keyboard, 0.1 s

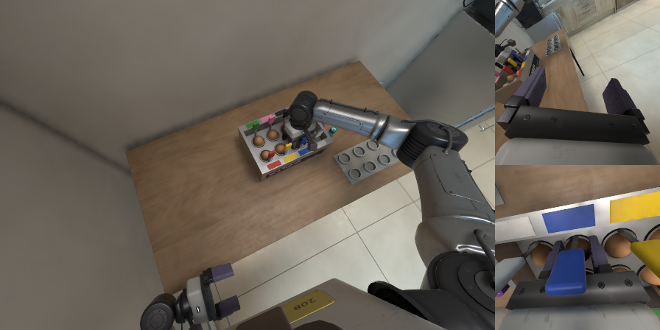R 192 682 343, 10 97 -22, -90 0 -43, 38. L -43 590 -123, 94 18 28, 15 54 -83, 94. Base. Camera 784, 0 94 34, 100 0 0

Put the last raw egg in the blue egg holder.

R> f1 z15
